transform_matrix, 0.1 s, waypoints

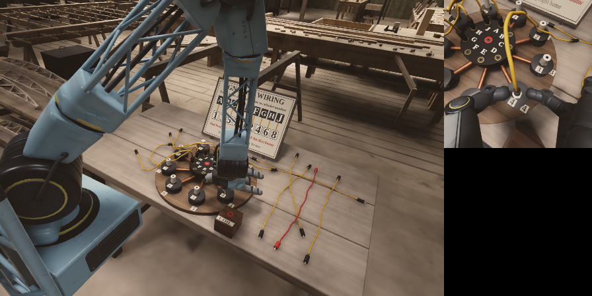R 561 -164 959, 55 26 -79, 43 -90 -1, 28, tips 0 -27 157, 30 125 157, 0 25 160, -30 122 159. Base. Camera -123 -454 1621, 75 35 -56, 46 -88 6
matrix: 0.721 0.427 0.546 0.561 0.335 -0.904 0.265 -0.164 0.607 -0.008 -0.795 0.959; gripper: 0.028; thumb: 0.000 -0.027 0.157; index: 0.030 0.125 0.157; middle: 0.000 0.025 0.160; ring: -0.030 0.122 0.159
base: 0.000 0.000 0.000

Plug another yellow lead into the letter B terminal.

matrix: 0.824 0.425 0.375 0.561 0.386 -0.905 0.177 -0.164 0.415 -0.001 -0.910 0.958; thumb: 0.000 -0.028 0.158; index: 0.030 0.124 0.158; middle: 0.000 0.024 0.160; ring: -0.030 0.124 0.157
